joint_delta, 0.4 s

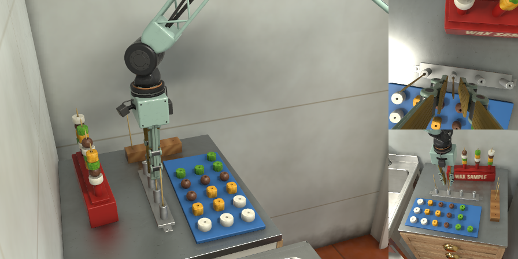R joints -61 48 91 0 41 -29, 437 751 1024, 0 0 -100, 100 0 0, 26. Torso joints 255. Camera -581 931 1689, 85 -25 -47, -30 -95 -3

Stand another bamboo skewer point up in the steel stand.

R504489513500497496500
